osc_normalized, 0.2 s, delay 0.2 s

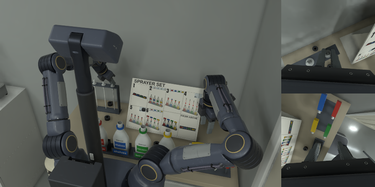R 299 -378 1138, 0 0 -100, -89 -46 0, 52. L 642 180 1075, 43 -25 -87, -50 -87 0, 14. Base. Camera -577 -304 1891, 80 20 -57, 24 -97 -1

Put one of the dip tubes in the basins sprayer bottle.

[0.000, 0.000, 0.000, 0.000, 0.000, 0.000, 0.05, -0.001, 0.000, 0.014, 0.000, 0.000, 0.000, 1.00, 0.000, 0.000, 0.000]
